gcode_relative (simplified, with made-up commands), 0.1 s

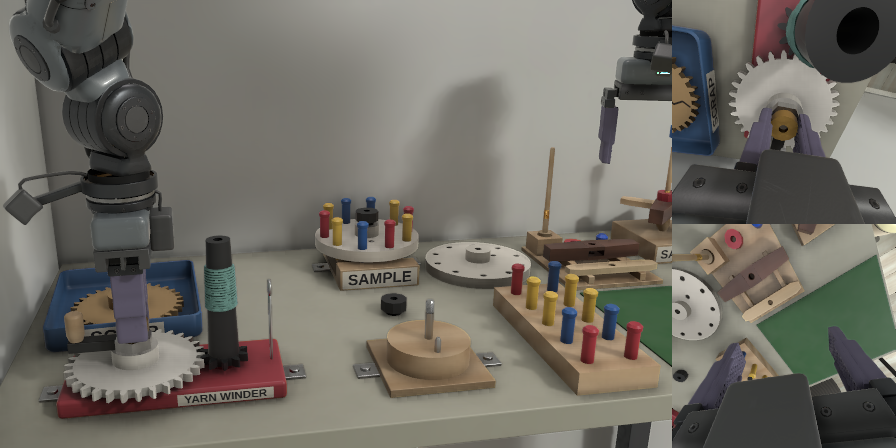R 391 28 185, 0 0 -100, 0 -100 0, 94. L 15 582 73, 0 0 -100, -93 -38 0, 28. Base. Camera -595 263 388, 94 17 -31, 18 -98 0

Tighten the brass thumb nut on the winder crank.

T2 G91 G1 X0.3 Y-0.2 Z-0.2 A0.0 B0.0 C-7.1 S0.0
